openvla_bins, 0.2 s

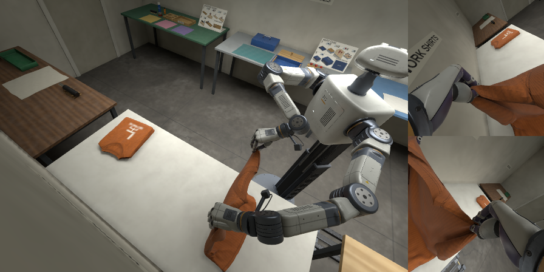R 246 64 883, -24 61 76, -97 -19 -16, 0, tips 17 42 124, 22 53 126, 4 47 125, -12 47 122, -28 49 110. L 49 298 678, -22 56 80, 88 47 -8, 0, tips 12 -44 123, 21 -50 126, 2 -51 127, -12 -46 121, -27 -49 109. Base. Camera 1183, 7 -63 -77

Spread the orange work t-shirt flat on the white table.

127 136 139 128 128 128 0 128 128 128 128 128 128 128 128 128 128 128 128 128 128 128 127 136 138 128 128 128 0 128 128 128 128 128 128 128 128 128 128 128 128 128 128 128 128 128 128
